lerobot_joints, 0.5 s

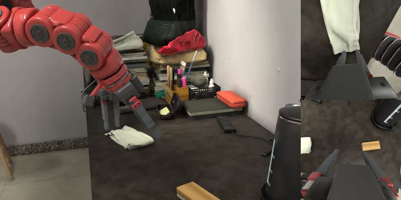R joints 11 5 26 18 68 -23 -37, 557 -438 156, 50 7 -86, 14 -99 0, 79. L joints -28 9 0 15 0 -29 -38, 488 -37 29, 0 0 -100, -92 -39 0, 31. Torso joints 868. Camera 415 -1273 474, 16 95 -28, 98 -18 -5
{"right_j1.pos": 11.0, "right_j2.pos": 5.3, "right_j3.pos": 26.2, "right_j4.pos": 17.6, "right_j5.pos": 67.7, "right_j6.pos": -22.9, "right_j7.pos": -37.4, "right_grip.pos": 99, "left_j1.pos": -28.2, "left_j2.pos": 8.6, "left_j3.pos": -0.3, "left_j4.pos": 15.2, "left_j5.pos": -0.5, "left_j6.pos": -28.8, "left_j7.pos": -38.5, "left_grip.pos": 39, "t1.pos": 867.7}

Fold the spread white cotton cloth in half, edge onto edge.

{"right_j1.pos": 11.0, "right_j2.pos": 5.3, "right_j3.pos": 26.2, "right_j4.pos": 17.6, "right_j5.pos": 67.7, "right_j6.pos": -22.9, "right_j7.pos": -37.5, "right_grip.pos": 99, "left_j1.pos": -28.3, "left_j2.pos": 8.9, "left_j3.pos": -0.3, "left_j4.pos": 14.1, "left_j5.pos": -0.5, "left_j6.pos": -27.8, "left_j7.pos": -38.4, "left_grip.pos": 31, "t1.pos": 867.7}
